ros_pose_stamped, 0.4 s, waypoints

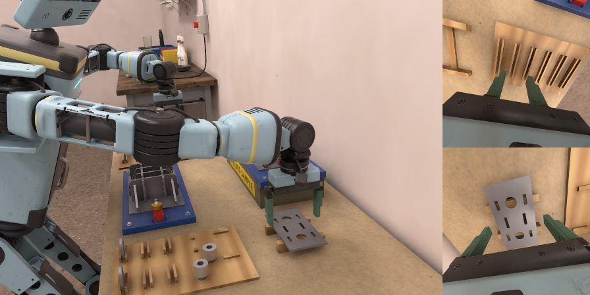R 634 -371 59, -1 1 -100, -100 1 1, 110. L 426 381 130, 0 -1 -100, -100 -1 0, 43. Base. Camera 303 -1133 536, 20 92 -33, 97 -23 -7
right_pose: {position: {x: 0.6339, y: -0.3710, z: 0.0590}, orientation: {x: 0.705, y: -0.709, z: -0.005, w: 0.001}}
right_gripper: {position: 0.1100}
left_pose: {position: {x: 0.4264, y: 0.3813, z: 0.1297}, orientation: {x: 0.709, y: -0.705, z: 0.001, w: 0.004}}
left_gripper: {position: 0.0433}
base: {forward: 0.0000, left: 0.0000, turn_left: 0.000}

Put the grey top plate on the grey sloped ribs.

right_pose: {position: {x: 0.6349, y: -0.3698, z: 0.0230}, orientation: {x: 0.705, y: -0.709, z: -0.001, w: 0.002}}
left_pose: {position: {x: 0.4265, y: 0.3813, z: 0.1296}, orientation: {x: 0.709, y: -0.705, z: 0.001, w: 0.004}}
base: {forward: 0.0001, left: 0.0000, turn_left: 0.000}
